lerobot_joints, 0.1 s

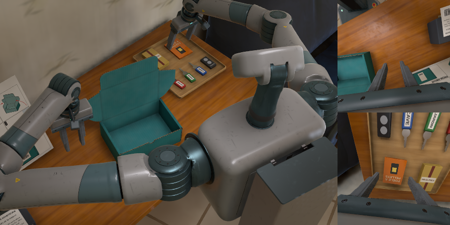R joints 78 28 -86 59 -104 69 -157, 827 -258 54, 25 4 -97, -17 99 0, 94. L joints 79 71 -74 131 90 -96 60, 440 362 183, 0 0 -100, 0 100 0, 40. Torso joints 696. Base. Camera -455 596 1420, 54 -35 -77, -49 -87 5
{"right_j1.pos": 77.9, "right_j2.pos": 28.0, "right_j3.pos": -85.9, "right_j4.pos": 58.8, "right_j5.pos": -104.2, "right_j6.pos": 69.3, "right_j7.pos": -157.3, "right_grip.pos": 74, "left_j1.pos": 78.7, "left_j2.pos": 70.9, "left_j3.pos": -74.3, "left_j4.pos": 131.1, "left_j5.pos": 90.2, "left_j6.pos": -96.0, "left_j7.pos": 59.9, "left_grip.pos": 31, "t1.pos": 696.5, "forward.pos": 0.0, "left.pos": 0.0, "turn_left.pos": 0.0}

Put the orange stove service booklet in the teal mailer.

{"right_j1.pos": 76.1, "right_j2.pos": 27.8, "right_j3.pos": -86.2, "right_j4.pos": 57.6, "right_j5.pos": -104.8, "right_j6.pos": 67.1, "right_j7.pos": -157.7, "right_grip.pos": 73, "left_j1.pos": 78.7, "left_j2.pos": 70.9, "left_j3.pos": -74.3, "left_j4.pos": 131.1, "left_j5.pos": 90.2, "left_j6.pos": -96.0, "left_j7.pos": 59.9, "left_grip.pos": 31, "t1.pos": 696.6, "forward.pos": 0.1, "left.pos": 0.0, "turn_left.pos": 0.0}
